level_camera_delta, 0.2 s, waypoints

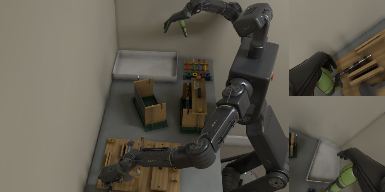R 162 1060 1699, 0 100 0, -92 0 39, 96, tips 15 -12 123, 21 106 124, 4 106 125, -13 107 122, -28 104 102. L -159 1352 937, 0 100 0, 100 0 -6, 8, tips 18 -31 106, 18 -63 108, 6 -43 74, -10 -40 66, -21 -39 59. Base. Camera 1390, -1 67 74, 100 1 0

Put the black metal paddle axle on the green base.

R500500500500500500500 L500514501t500500501i500500500m500500500r501500500l500500500 B500500500
